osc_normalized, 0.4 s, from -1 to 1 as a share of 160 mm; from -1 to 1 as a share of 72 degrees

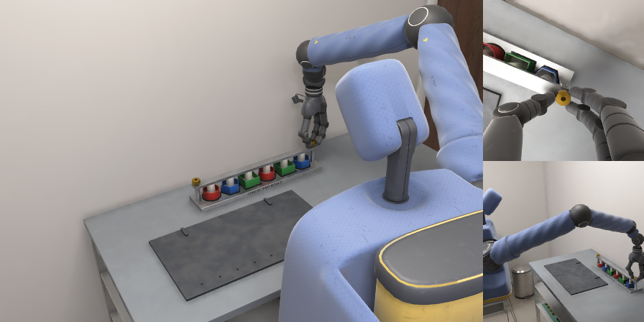R 956 -328 907, 0 0 -100, 47 -89 0, 21, tips 0 -26 177, 15 19 178, -15 14 178. Base. Camera -563 487 1822, 82 -29 -50, -36 -93 -6

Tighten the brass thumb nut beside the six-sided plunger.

[0.002, -0.008, -0.006, 0.000, -0.001, -0.602, 0.96, 0.000, 0.055, -0.019, 0.000, -0.053, -0.018, 0.000, -0.024, -0.014, 0.000, 0.000, 0.000]
